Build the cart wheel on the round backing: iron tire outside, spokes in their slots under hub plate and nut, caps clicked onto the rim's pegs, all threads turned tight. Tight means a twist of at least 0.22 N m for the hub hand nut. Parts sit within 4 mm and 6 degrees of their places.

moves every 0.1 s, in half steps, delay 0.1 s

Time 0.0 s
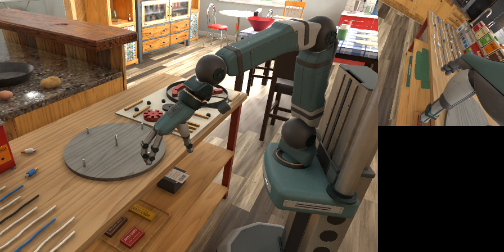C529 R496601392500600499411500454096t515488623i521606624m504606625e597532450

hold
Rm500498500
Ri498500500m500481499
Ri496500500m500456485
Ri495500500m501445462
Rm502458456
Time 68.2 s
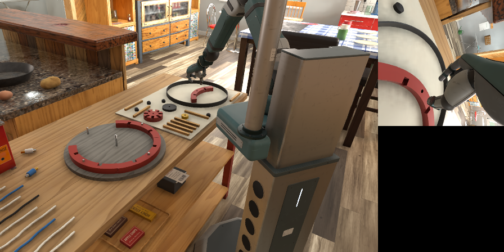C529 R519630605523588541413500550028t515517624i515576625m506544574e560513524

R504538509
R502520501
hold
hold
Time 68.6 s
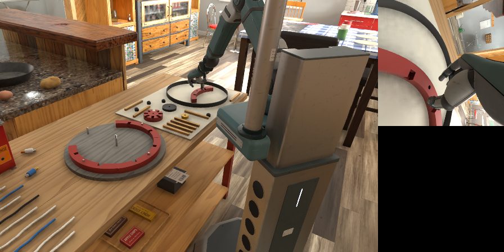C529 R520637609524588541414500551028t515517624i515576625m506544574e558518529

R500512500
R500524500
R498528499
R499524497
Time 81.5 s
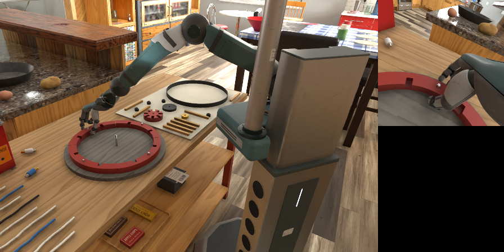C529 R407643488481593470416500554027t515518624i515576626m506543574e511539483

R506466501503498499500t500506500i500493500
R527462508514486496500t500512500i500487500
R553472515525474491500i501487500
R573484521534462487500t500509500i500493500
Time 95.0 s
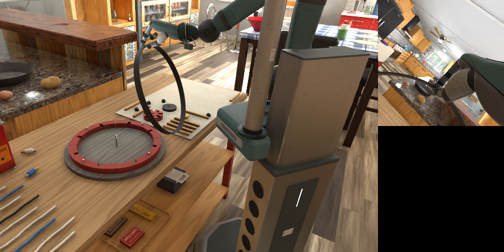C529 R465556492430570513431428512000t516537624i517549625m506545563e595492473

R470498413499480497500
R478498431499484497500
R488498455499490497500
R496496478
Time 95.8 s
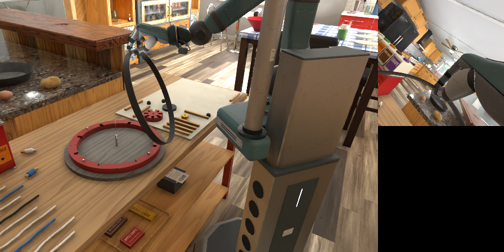C529 R458556472429570501430429501000t516537624i517549625m506545563e590492474

R501498498
R499498488499496497500
R498498478
R498496483501496498500
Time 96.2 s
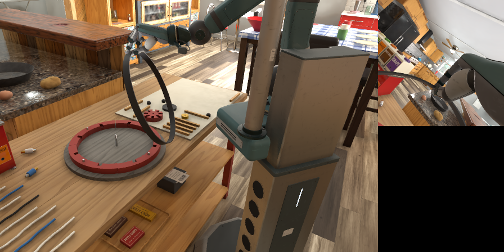C529 R457556471429570500430429500000t516537624i517549625m506545563e589492474

hold
hold
R503498499500500496500
hold
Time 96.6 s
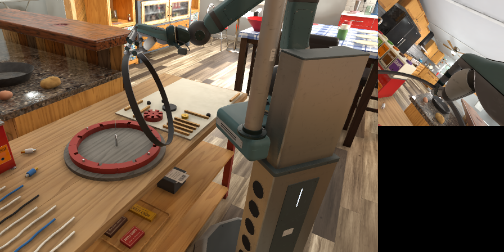C529 R457556469429570499430429499000t516537624i517549625m506545563e589492474

hold
R491502500
R480508498
R474518497
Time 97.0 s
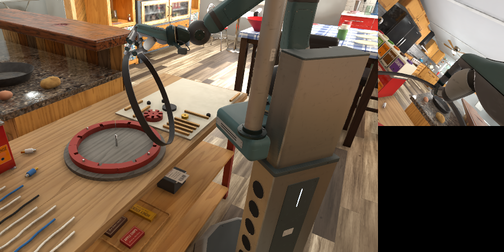C529 R456556469429571499429429499000t516537624i517549625m506545563e588492474

R476526498
R487530500
R496530500
R503526499
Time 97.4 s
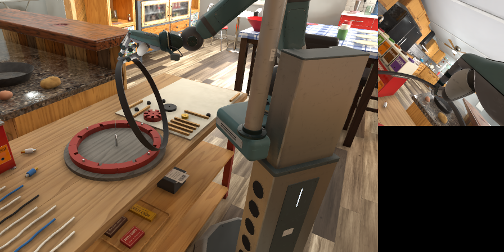C529 R451562468429571499429429499000t516537624i517549625m506545563e580492474

R501520498
R489516499
R475514500
R456524501
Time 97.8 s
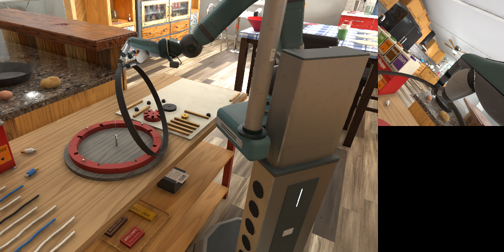C529 R450567468429571499429429499000t516538624i517549625m506545563e575493474

R441532500
R429542500t506544473
R425550500
R423560499499500497500
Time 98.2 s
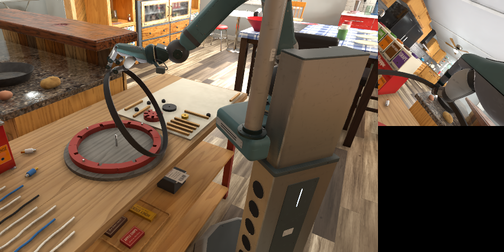C529 R439573468430571499429430499000t516538624i517549625m506545563e561496474

R426562499499500493500
R428564499501500485500
R432566500502500476500
R436570500500500470500
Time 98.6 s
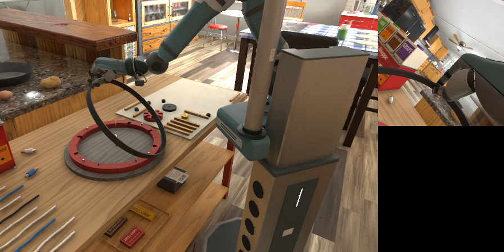C529 R423586468434575499425434499000t515540624i517551625m506545563e542504473

R439572499501500469500
R444576499502500467500
R448580499502500467500
R454582500500500466500
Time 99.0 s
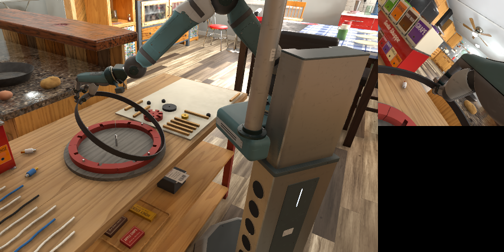C529 R410603468452588500412452498000t515540624i517551625m506545563e529514473

R461582501501500469500
R470572500501500473500
R478558499501500478500
R484542500500500484500
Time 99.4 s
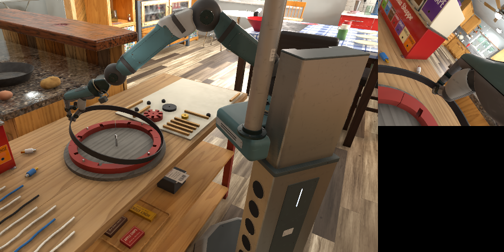C529 R402620468473596500404473498000t515540624i517551625m506545563e517528473

R490528501501500489500
R497512501
R500502500
hold
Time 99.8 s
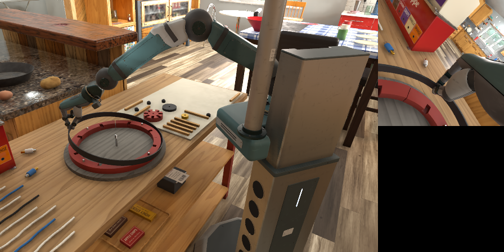C529 R400627468482598500402482498000t515540624i517551625m506545563e513534473

R502498501499500502500
hold
hold
hold
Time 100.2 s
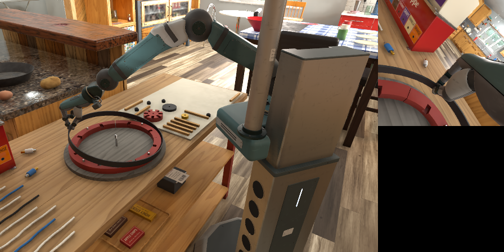C529 R400627468481598500402481499000t515540624i517551625m506545563e513534473

hold
hold
R499498502
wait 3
R497508501500500496500
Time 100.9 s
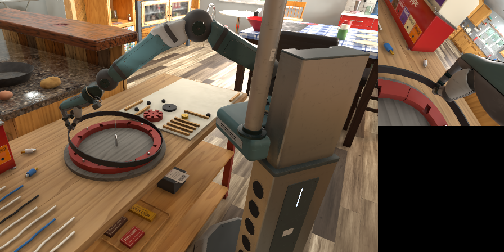C529 R399627468481598500402481499000t515540624i517551625m506545563e512534473

R496520500500500491500
R493530501501500489500
R493530501501498489500
R493528501500500487500
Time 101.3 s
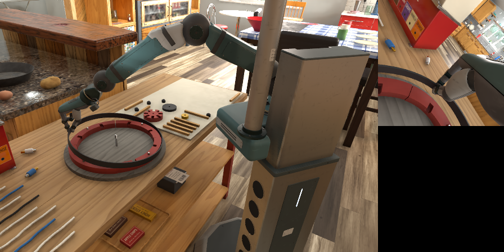C529 R399631468486599500401486499000t515540624i517551625m506545563e510538473

R494524499500500484500
R496518500501500485500
R497512501502500488500
hold
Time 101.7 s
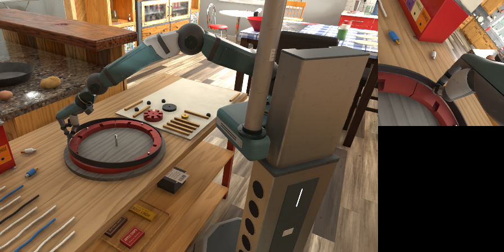C529 R397637468497600500400497498000t515540624i517551625m506545563e507546473

hold
R502498501501500498500
hold
hold
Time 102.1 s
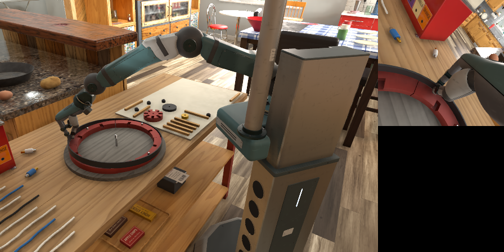C529 R397638468500600500400500498000t515540624i517551625m506545563e506548473

R500500500500500500500t505532483i506471484
Rt502512496i502490496
R502498501t500499500i500501500
Rt500497500i500503500
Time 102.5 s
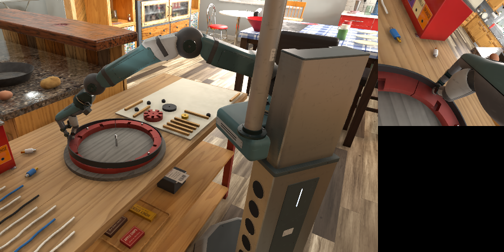C529 R397638468500600500400500499000t516539624i517552626m506545563e506548473

Rt500495500i499504500
Rt500491500i499510499m500499505
Rt500493500i499510499m500499504
R500500500t500497500i499506500m500499508
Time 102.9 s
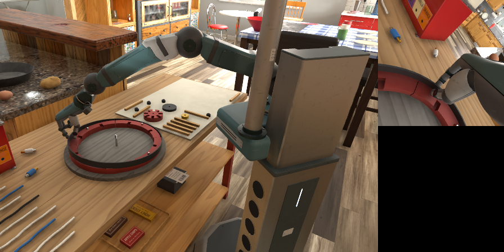C529 R398638468500600500400500498004t515533624i516559625m506544565e506548473

Rm500500505
hold
Ri500499500m500500502
Rm500500502
Rm500500502
R500496500m500500502
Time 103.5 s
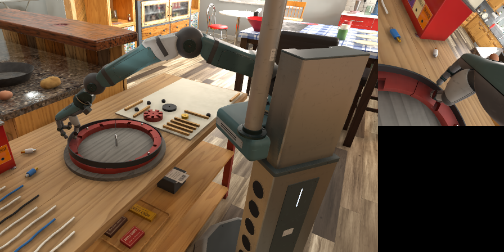C529 R397638468500600500400500498007t515531624i515563626m507543572e506548473

R500482500
R500466500
R502460501
R503464499t500504500i501495500
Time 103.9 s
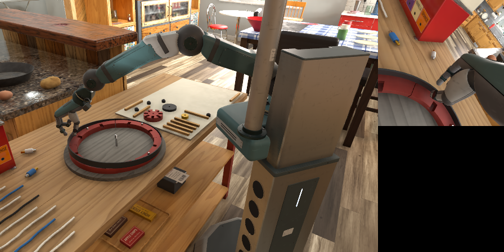C529 R397633468500600500400500498007t515531624i515563625m507543574e507546473

R509478487500498500500
R518490471500494500500t500504500i501495500
R530498453500492500500t499504500i500495500m500500501
R539500441500490500500i500495500
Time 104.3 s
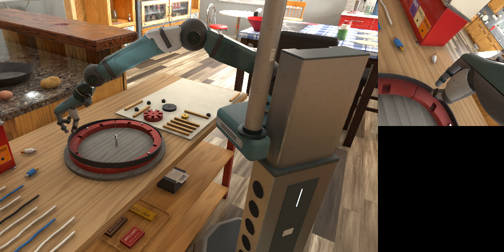C529 R400630464500600500400500496000t516535624i516558626m507543574e509541472

R547500430500488500500t500504500i500494500
R550500425501486498500t500504500
R543500432501486498500t500504500
R535500444500488500500t500504500
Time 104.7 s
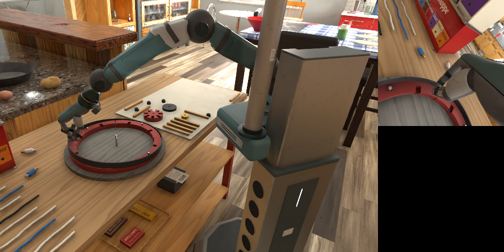C529 R410630449500600501401500487000t515539624i516552626m507543574e513534466

R527500458500492500500t500505499i501493498m500500499
R521500470500494500500t502518493i504480492m500500497
R511508483t501512495i502486494
R504518493t501503499i501497499m500500497
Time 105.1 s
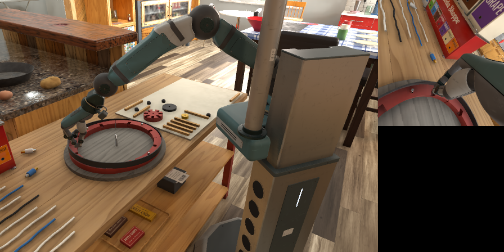C529 R415630442499600502402499481000t515541624i517550625m507543573e516530463

R501524498t501503499m500500497
R499524497m500500497
R501526498m500500497
R498524499
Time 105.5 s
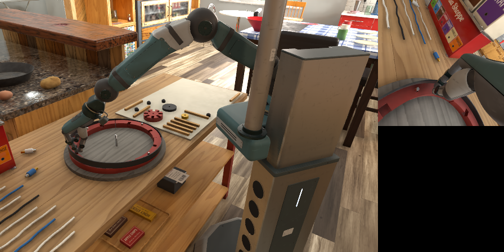C529 R415635441499600501402500481000t515540624i517552626m507543569e515532462

R494514494
R491506491t500503498
R491504491498500499500i500498499
R492500493
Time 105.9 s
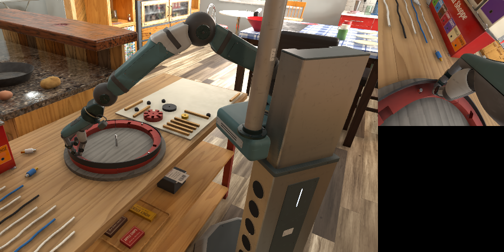C529 R414638440500600501402500481000t515540624i517551625m507543568e513535461

hold
R500498500i501497499m500500501
R504488502500500500500
R504476505
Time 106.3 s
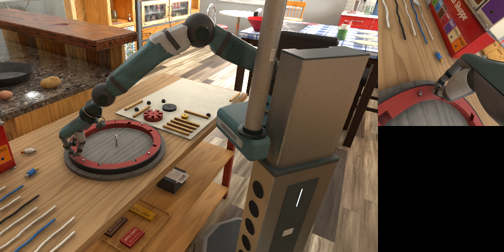C529 R413637439500600501402500481000t515540623i517551625m507543568e513536461

R504468505
R501466503i500497499
R500476500
R500486500
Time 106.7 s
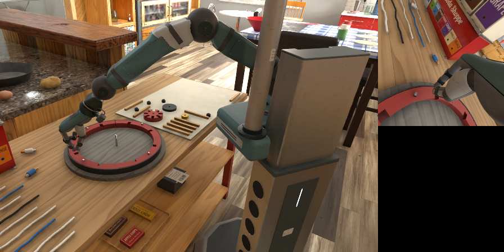C529 R413631440500600501402500482000t515540623i517551625m507543568e515532462

hold
hold
hold
R506490510497504501500t500498501i500502501
R514482524496508500500t500477504i498524504m500500502
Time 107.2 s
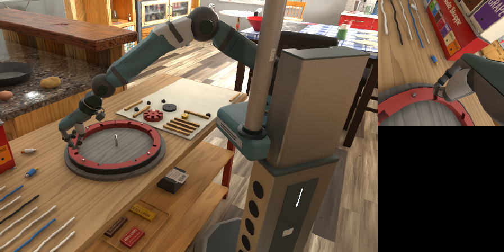C529 R413630440500600501402500482000t515540623i517551625m507543568e515531462

R529484547493516501500t500454501i498546500m500500505
R542494570489524503500t501451497i499548496m500500505
R554498593486532504500i500534494
R563500607485538503500t500485496
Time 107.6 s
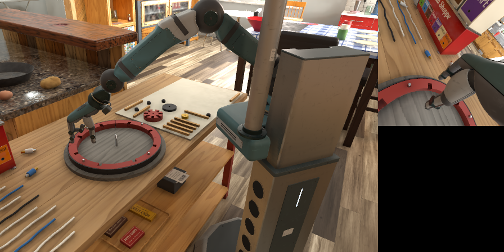C529 R420628451497600494400497496058t515495625i515594627m507543573e522522468

R566500613482542504500
R566500613482542504500t500499500
R568500614484542505500
R568500614483542507500i500504499
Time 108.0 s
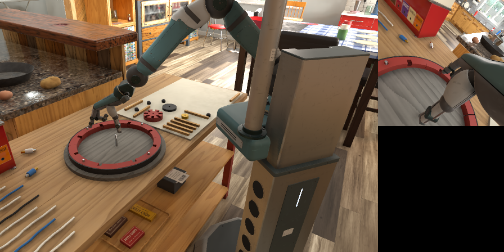C529 R432627471492598484403495523071t515487622i516602625m507543574e528515475

R567502616483544507500
R567502616483544507500t500501500
R568502614485544508500
R570500615484546509500
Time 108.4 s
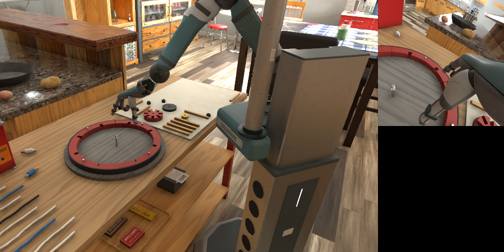C529 R446628493480595476415495552072t515487623i515606624m507543574e535510484

R568502614485546510500
R567502616484546512500
R566504613486546513500
R564508605487542511500
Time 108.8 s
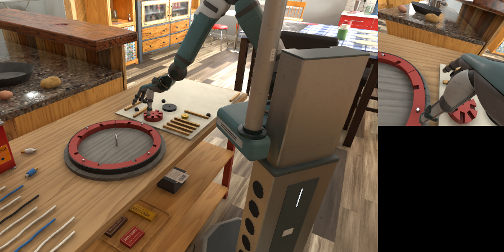C529 R459628516464590474437497578072t515488623i515606624m507543574e541507492

R548526576492530507500
R527544547495518504500
R511546522
R504538509
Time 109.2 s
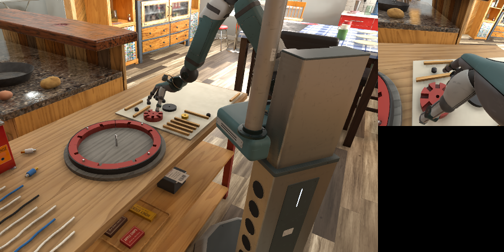C529 R469632532453585477457500590072t515488623i515606624m507543574e541510500

R503520504
hold
hold
R500500500
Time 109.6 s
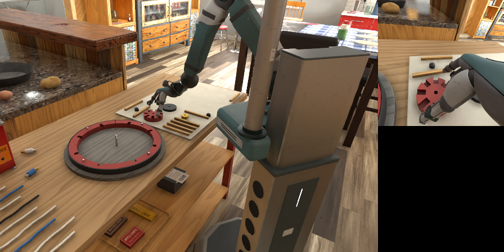C529 R469637533453585478458500591072t515488623i515606624m507543574e538513502

hold
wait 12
R500512500
R501524498
R501528498
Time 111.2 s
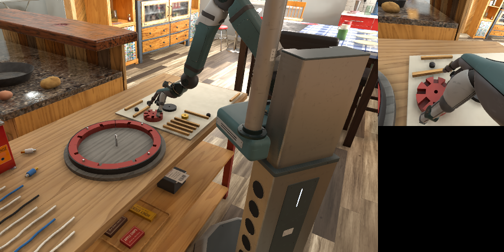C529 R469639533453585478458500591072t515488623i515606624m507543574e537513503

R500524500
R500520500
R500514500
R500508500
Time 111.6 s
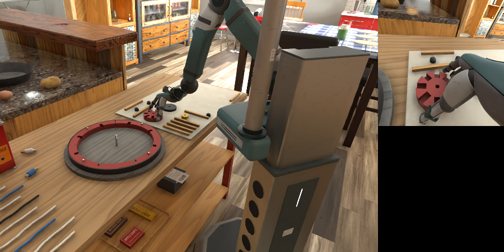C529 R469644532453585478458500591072t515488623i515606624m507543574e534517505

hold
hold
Rt500511502i500495502
hold
hold
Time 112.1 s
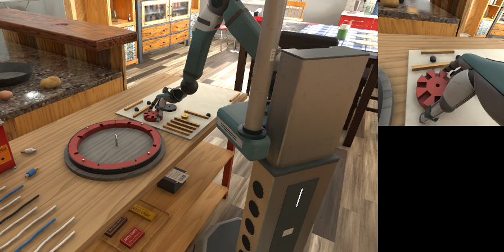C529 R469645533453585478458500591069t515490623i515605624m507543574e533518505

Rt500505500i500494500
Rt500504501i500494502
Rt500516501i500484503m500500498
Rt501528501i501474503m500500497
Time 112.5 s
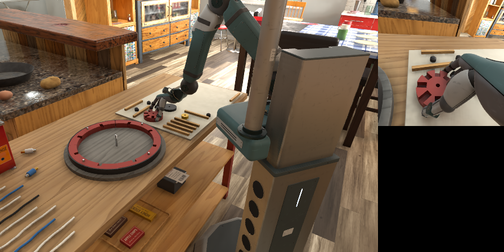C529 R469645533453585478458500591059t515498624i515599625m507543574e533518505

Rt501531499i501470502m500500497
Ri500473502m500500497
Rt502533500m500500497
Rm500500497
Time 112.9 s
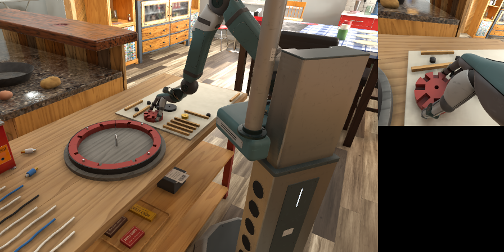C529 R469644533452585478458499591059t515495624i516595627m507543570e533518505

Ri500476501m500500497
hold
R499500497m500500497
R499484497
R499462497
R498436495t502535500m500501498
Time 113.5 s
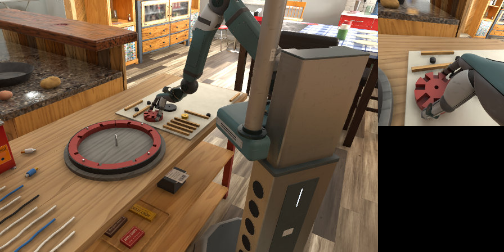C529 R469643533453585478458499591059t515495624i515595627m507544565e534517505

R494426485498498499500t501527499i501482500
R478436456498490499500t502539488i504463484
R466460425500482500500t502537487i504465483m500501499
R464482424500482500500t498497501i499492498m499499511
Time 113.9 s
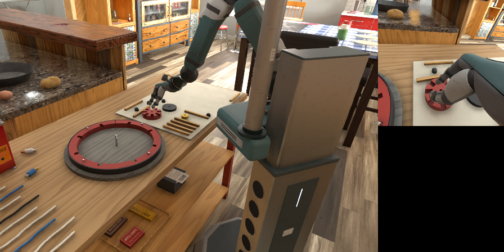C529 R467629529453585476455500589002t516535623i517558627m507545563e543508498

R480496457500490500500t499493503i498501502
R494500485t500495503i499499501
Rt500501501i500498499
R502502505t500494500i498510500
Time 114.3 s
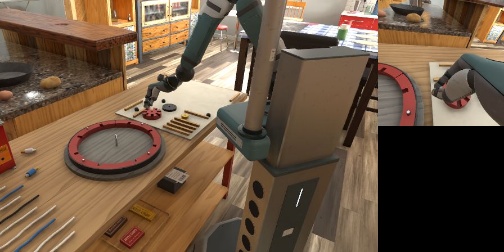C529 R463627519456585473448500585000t515537624i517551625m506543573e542507493

R504510518501502498500t500482500i498525501
R507518533501506498500t500471500i498536500
R510526549502508496500t500464500i498540500
R513530557502508496500t501472500i500530499
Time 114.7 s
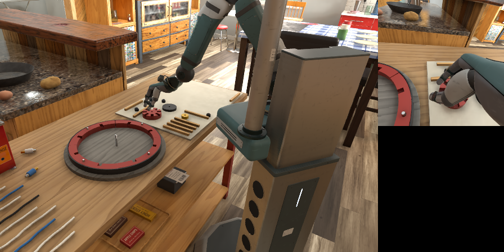C529 R464629522456586474449500586021t515522625i515571626m506544574e541508495

R514532558502508496500t501480499i501518498
R514528551502508496500
R510520540502506496500t500496499
R509514530
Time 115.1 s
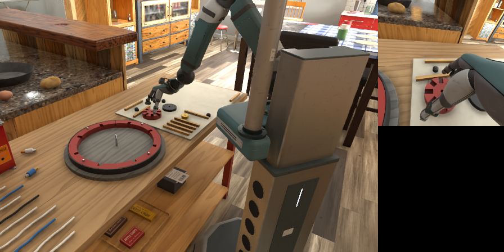C529 R466635533457587478454500589066t515492624i515602625m506544574e538512502

R505508516i500501500
hold
hold
R502498501500500500500
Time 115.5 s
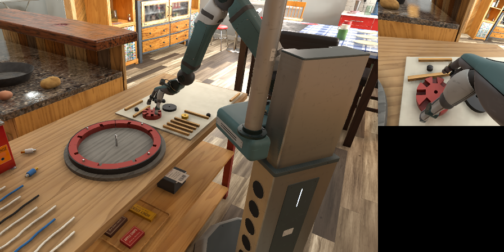C529 R467638537457588479456500590068t515490624i515602625m506544574e538514504

hold
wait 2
R502498501
hold
hold
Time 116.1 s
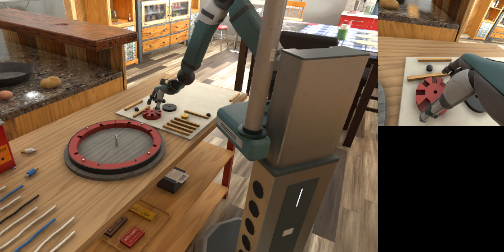C529 R467637537457588479456500590068t515490624i515602625m506544574e538513504

hold
R500514500
R498524499
R498528499
